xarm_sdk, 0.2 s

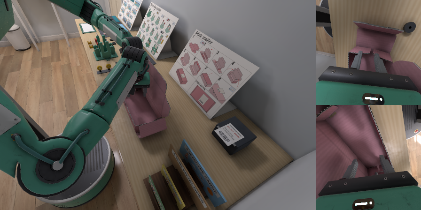R 512 -129 101, 2 20 -98, -98 21 2, 63. L 499 -1 63, -16 -1 -99, 98 10 -16, 35. Base. Camera 421 -621 569, 26 63 -74, 94 -32 5
right.set_servo_cartesian([512.3, -128.5, 100.9, 178.8, 11.5, -102.2])
right.set_gripper_position(491)
left.set_servo_cartesian([498.9, -0.6, 63.5, -170.6, -0.3, 95.6])
left.set_gripper_position(268)
base.move(0.0, 0.0, 0.0)

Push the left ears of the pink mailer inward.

right.set_servo_cartesian([512.6, -163.9, 124.5, 176.7, 12.4, -125.7])
right.set_gripper_position(800)
left.set_servo_cartesian([498.4, 0.5, 51.7, -170.3, -0.5, 95.7])
left.set_gripper_position(280)
base.move(0.1, -0.1, 0.0)
